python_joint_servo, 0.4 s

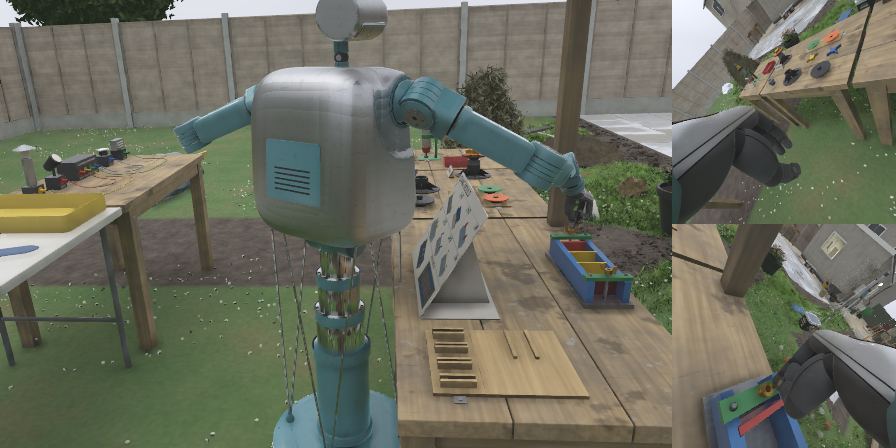R joints 38 55 -43 77 39 -50 43, 546 -471 99, 0 0 -100, 94 -35 0, 0, tips 21 44 80, 18 46 124, 6 44 74. L joints -47 53 62 131 71 -71 7, 303 480 268, -1 1 -100, -100 0 1, 24, tips 15 -27 124, 21 -66 125, 4 -66 125. Torso joints 369. Base. Camera -1071 -901 655, 72 61 -32, 63 -77 -4
right.servo_j([0.668, 0.965, -0.758, 1.338, 0.674, -0.869, 0.749])
right.gripper.move(0.000)
right.move_thumb(0.021, 0.044, 0.080)
right.move_index(0.018, 0.046, 0.124)
right.move_middle(0.006, 0.044, 0.074)
left.servo_j([-0.826, 0.917, 1.084, 2.279, 1.235, -1.231, 0.118])
left.gripper.move(0.024)
left.move_thumb(0.015, -0.027, 0.124)
left.move_index(0.021, -0.066, 0.125)
left.move_middle(0.004, -0.066, 0.125)
torso.move(0.369)
base.move(0.000, 0.000, 0.000)

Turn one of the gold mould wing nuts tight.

right.servo_j([0.550, 1.062, -0.732, 1.510, 0.632, -0.877, 0.870])
right.move_thumb(0.021, 0.044, 0.081)
right.move_index(0.017, 0.050, 0.125)
right.move_middle(0.006, 0.043, 0.074)
left.gripper.move(0.025)
